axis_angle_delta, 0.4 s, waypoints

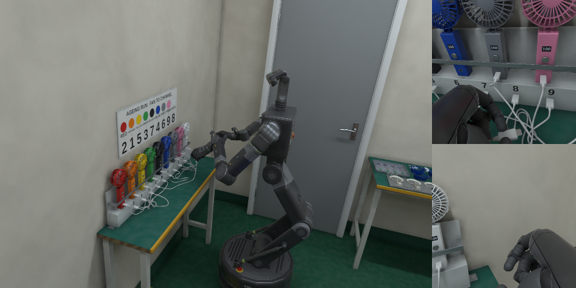R 444 -250 160, 67 33 -66, 67 -66 34, 9, tips 17 30 106, 18 64 108, 6 43 74, -10 40 66, -21 39 59. L 491 -13 112, 26 -42 -87, -86 -51 -1, 2, tips 18 -34 106, 19 -57 109, 7 -45 63, -11 -43 56, -22 -41 51. Base. Camera -188 1802 1023, 27 -88 -38, -95 -32 7

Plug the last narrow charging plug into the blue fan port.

right position: 0.0 0.0 0.0; rotation: -0.91 -0.41 -0.07 0.1; gripper: 0.9; thumb: 0.0 0.0 0.0; index: 0.0 0.0 0.0; middle: -0.1 0.0 0.0; ring: 0.0 0.0 0.0; little: 0.1 0.0 -0.1
left position: 2.0 4.1 0.0; rotation: 0.03 -0.01 1.00 18.0; gripper: 0.0; thumb: 0.0 -0.3 -0.2; index: 0.0 0.4 -0.3; middle: 0.0 0.0 0.1; ring: 0.0 0.0 0.0; little: 0.1 0.0 0.1
base: 0.0 -0.1 0.0
